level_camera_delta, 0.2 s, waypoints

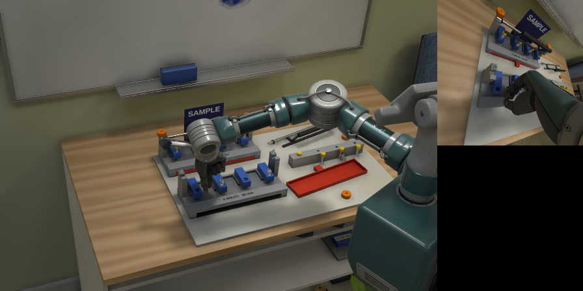R 12 1096 1279, 8 98 -19, 11 18 98, 4, tips 15 36 124, 24 56 126, 7 56 125, -10 41 61, -22 40 55. Camera 1197, 3 60 80, 100 -4 0

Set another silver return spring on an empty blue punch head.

R478497518496497499496t501504499i499497499m500499500r500500500l500500500
